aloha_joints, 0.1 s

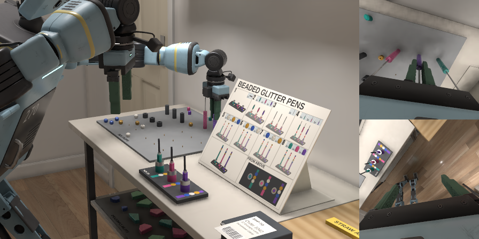R joints 142 57 -86 110 -67 109 -123, 425 -288 1133, 0 0 -100, 0 -100 0, 110. L joints 105 50 -78 61 82 -89 45, 603 464 879, 0 0 -100, 58 -82 1, 14. Torso joints 408. Base. Camera 688 -1443 1454, -11 95 -30, 99 11 0
[1.824, 0.877, -1.355, 1.066, 1.432, -1.548, 0.793, 0.13, 2.485, 1.001, -1.497, 1.927, -1.168, 1.897, -2.139, 1.00, 0.408, 0.000, 0.000, 0.000]

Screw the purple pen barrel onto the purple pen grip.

[1.850, 0.912, -1.336, 1.185, 1.437, -1.606, 0.892, 0.10, 2.485, 1.001, -1.496, 1.927, -1.168, 1.897, -2.139, 1.00, 0.408, 0.000, 0.000, 0.000]
